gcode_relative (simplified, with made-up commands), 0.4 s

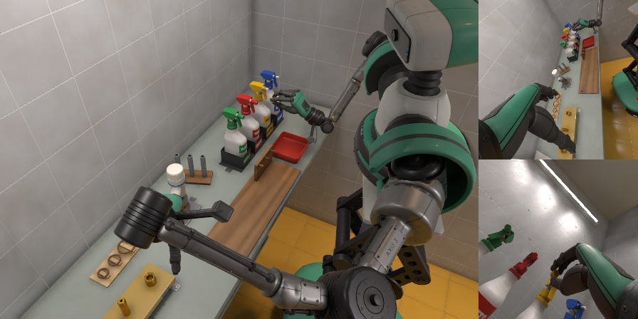R 387 -416 1039, 96 -25 -10, 16 21 96, 9, tips 14 33 124, 25 57 126, 6 57 125, -10 42 59, -21 40 54. L 438 422 1259, 0 0 -100, -35 94 0, 96, tips 15 12 123, 21 -106 124, 4 -106 125, -13 -107 122, -28 -104 102. Base. Camera 220 784 1823, 19 -72 -67, -97 -24 -2

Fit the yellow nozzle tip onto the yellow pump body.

T1 G91 G1 X13.0 Y-39.0 Z10.0 A-3.3 B-7.4 C0.0 S0.0
